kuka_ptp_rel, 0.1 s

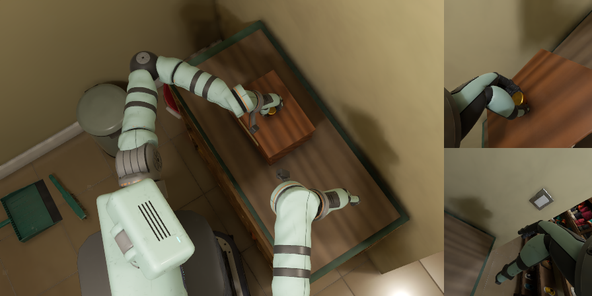R joints 140 46 -90 91 -110 97 -135, 475 -1 470, 0 0 -100, 100 0 0, 81, tips 13 -10 103, 18 89 104, 3 90 105. L joints 19 83 -16 126 74 -87 91, 444 377 153, 0 -1 -100, -95 -30 0, 19, tips 13 -24 104, 18 -56 105, 3 -56 104. Torso joints 253. Base. Camera 273 -203 1615, 0 33 -95, 97 -24 -8

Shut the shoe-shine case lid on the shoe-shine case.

L: PTP_REL {A1 -0.32, A2 0.14, A3 0.19, A4 -0.10, A5 -0.06, A6 0.29, A7 -0.10}
L: GRIP(4.5)
